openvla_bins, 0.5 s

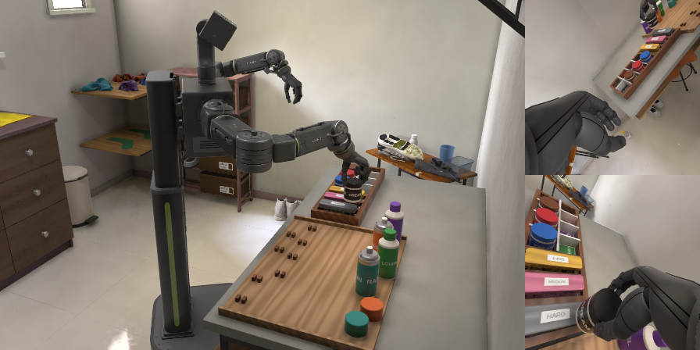R 288 20 1488, -1 93 37, 91 -15 38, 48, tips 13 9 105, 21 69 105, 5 70 105, -8 36 47, -18 35 42. L 130 -322 2042, 0 93 37, -81 -21 54, 15, tips 13 -25 105, 20 -53 105, 5 -54 105, -9 -34 55, -18 -33 50. Base. Camera 734, 0 -93 -37

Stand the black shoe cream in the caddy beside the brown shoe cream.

148 85 212 128 128 128 105 128 128 128 128 128 128 128 128 128 128 128 128 128 128 128 128 128 128 128 128 128 49 128 128 128 128 128 128 128 128 128 128 128 128 128 128 128 128 128 128
